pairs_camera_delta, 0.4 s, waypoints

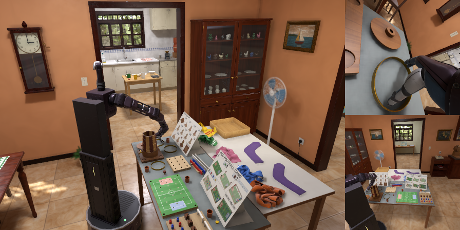R -146 262 2267, 11 85 51, -90 -13 41, 81, tips 13 -9 104, 19 100 99, 4 99 103, -9 34 56, -18 33 50. Base. Camera 1127, -2 -93 -38

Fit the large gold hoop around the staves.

position x=+0 y=+14 z=+6 rotation rx=-0.1 ry=+0.0 rz=+0.0 thumb thumb_x=+0 thumb_y=+0 thumb_z=+0 index index_x=+0 index_y=+0 index_z=+0 middle middle_x=+0 middle_y=+0 middle_z=+0 little little_x=+0 little_y=+0 little_z=+1 | base forward=+0 left=+0 turn_left=+0.0
